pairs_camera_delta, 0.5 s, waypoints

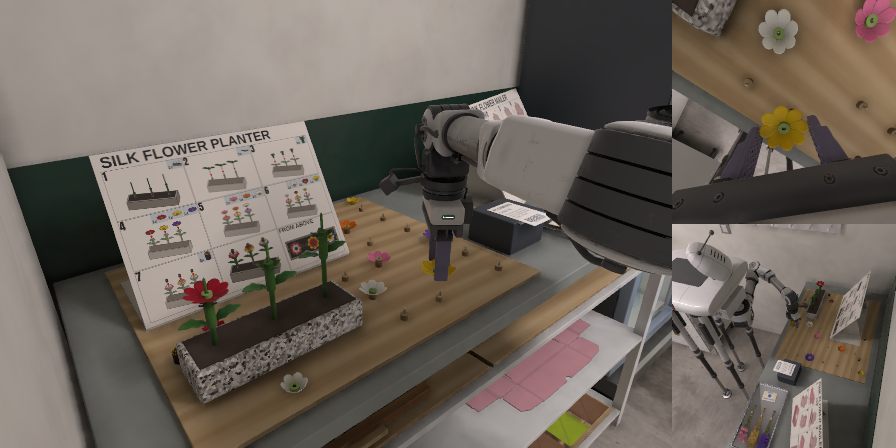R 169 65 721, 3 91 40, 7 -40 91, 57. Base. Camera 443, -4 -92 -40

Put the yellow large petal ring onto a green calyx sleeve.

position x=-112 y=-32 z=-115 rotation rx=-0.1 ry=-0.1 rz=-0.1 grip=-3 | base forward=+0 left=+0 turn_left=+0.0
